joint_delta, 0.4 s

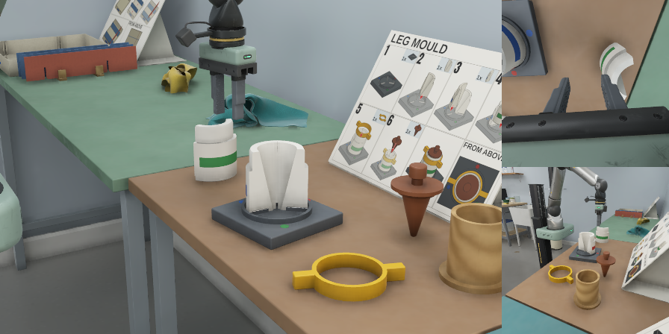R joints 30 21 15 100 -7 59 -25, 513 -156 153, 0 -1 -100, -21 98 -1, 44. Torso joints 488. Camera -90 -1341 510, 45 83 -33, 88 -48 -1

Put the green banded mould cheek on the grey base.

R461495524519498485614500
